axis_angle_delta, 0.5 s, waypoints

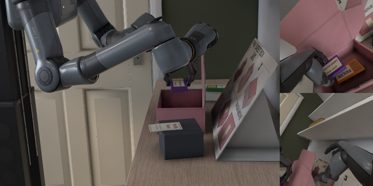R 559 -215 288, 24 82 -52, 52 34 78, 46, tips 17 3 124, 27 88 125, 6 44 75, -13 40 67. L 485 5 130, 0 1 -100, -100 -5 0, 50, tips 17 -13 124, 27 -80 125, 6 -80 124, -16 -80 121. Base. Camera 494 -1452 506, -9 96 -27, 100 8 -5

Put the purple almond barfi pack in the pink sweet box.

right position: 0.0 0.0 -0.1; rotation: -0.51 -0.35 -0.79 0.2; gripper: 4.6; thumb: 0.0 -0.1 0.0; index: 0.0 -0.1 0.0; middle: 0.0 0.0 0.0; ring: 0.0 0.0 0.0
left position: 0.2 -5.2 -0.5; rotation: -0.12 -0.10 -0.99 3.9; gripper: 3.5; thumb: 0.1 -1.0 -0.1; index: -0.1 0.6 -0.1; middle: 0.0 0.3 0.0; ring: 0.0 0.2 0.0
base: 0.0 0.0 0.0
